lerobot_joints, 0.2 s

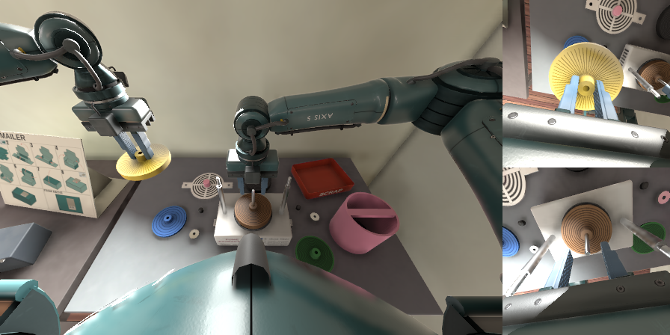R joints 100 16 -100 106 -83 81 88, 380 -4 196, 0 -1 -100, -1 -100 1, 45. L joints 119 58 -104 113 -72 94 53, 403 255 303, 0 0 -100, 0 -100 0, 24. Torso joints 428. Base. Head 0 46. Camera 110 0 557, 70 0 -72, 0 -100 0
{"right_j1.pos": 99.8, "right_j2.pos": 16.3, "right_j3.pos": -100.3, "right_j4.pos": 105.6, "right_j5.pos": -82.7, "right_j6.pos": 80.9, "right_j7.pos": 88.3, "right_grip.pos": 41, "left_j1.pos": 118.6, "left_j2.pos": 58.4, "left_j3.pos": -104.2, "left_j4.pos": 113.0, "left_j5.pos": -72.4, "left_j6.pos": 93.9, "left_j7.pos": 53.1, "left_grip.pos": 22, "t1.pos": 428.4, "forward.pos": 0.0, "left.pos": 0.0, "turn_left.pos": 0.0, "pan.pos": 0.0, "tilt.pos": 45.9}

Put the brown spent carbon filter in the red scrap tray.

{"right_j1.pos": 96.6, "right_j2.pos": 15.9, "right_j3.pos": -102.9, "right_j4.pos": 105.4, "right_j5.pos": -86.6, "right_j6.pos": 78.1, "right_j7.pos": 89.0, "right_grip.pos": 41, "left_j1.pos": 118.7, "left_j2.pos": 58.4, "left_j3.pos": -104.2, "left_j4.pos": 113.0, "left_j5.pos": -72.4, "left_j6.pos": 94.0, "left_j7.pos": 53.2, "left_grip.pos": 0, "t1.pos": 428.4, "forward.pos": -0.2, "left.pos": 0.0, "turn_left.pos": 0.0, "pan.pos": 0.0, "tilt.pos": 45.9}
